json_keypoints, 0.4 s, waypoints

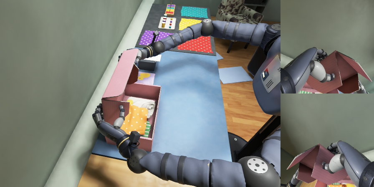R 744 -12 1064, 10 99 -3, 99 -10 10, 38, tips 16 27 123, 21 80 125, 4 81 125, -13 85 122, -27 87 110. L 742 269 1064, 21 -98 -2, -97 -21 -9, 60, tips 15 -9 124, 21 -84 125, 4 -85 125, -13 -85 122, -26 -84 111. Base. Camera 551 648 1588, 14 -66 -73, -98 -19 -1
{"right": {"points": [731.8, -131.1, 1068.5, 715.4, -9.0, 1061.6, 772.5, -14.6, 1067.2], "thumb": [15.7, 27.5, 122.5], "index": [21.0, 79.6, 125.2], "middle": [4.1, 80.7, 124.6], "ring": [-12.5, 85.3, 121.9], "little": [-27.2, 87.0, 109.9]}, "left": {"points": [716.7, 386.0, 1066.5, 703.0, 260.4, 1060.6, 781.1, 277.1, 1068.2], "thumb": [15.1, -9.3, 124.1], "index": [21.0, -84.5, 125.2], "middle": [4.0, -84.6, 125.2], "ring": [-12.7, -85.2, 121.6], "little": [-26.2, -83.6, 110.6]}, "base": [0.0, 0.0, 0.000]}

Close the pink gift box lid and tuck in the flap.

{"right": {"points": [714.2, -131.3, 1058.4, 705.2, -9.8, 1051.3, 748.2, -14.1, 1059.6], "thumb": [15.5, 29.7, 122.5], "index": [21.0, 68.6, 124.2], "middle": [4.1, 70.7, 123.6], "ring": [-12.5, 69.1, 121.9], "little": [-27.2, 90.0, 108.9]}, "left": {"points": [702.1, 386.7, 1056.2, 687.2, 261.4, 1048.9, 764.1, 276.7, 1063.3], "thumb": [14.9, -9.4, 124.2], "index": [21.0, -84.2, 125.2], "middle": [3.9, -84.3, 125.1], "ring": [-12.8, -84.9, 121.6], "little": [-27.1, -87.1, 109.5]}}
